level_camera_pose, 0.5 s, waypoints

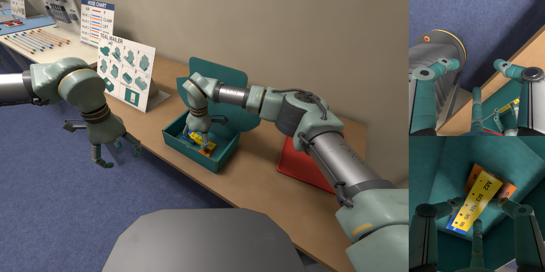R -17 507 441, 1 100 0, -58 0 -82, 45, tips 0 -33 147, 25 16 146, -25 16 146. L -254 411 306, 0 100 -1, -51 1 86, 66, tips 0 41 146, 36 -21 147, -35 -20 147. Base. Head -1 47. Camera 1339, 0 73 68, 100 0 0
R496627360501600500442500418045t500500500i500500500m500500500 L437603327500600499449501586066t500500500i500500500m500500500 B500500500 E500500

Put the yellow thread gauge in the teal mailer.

R496627360501600500442500419059t500495500i508503501m491504501
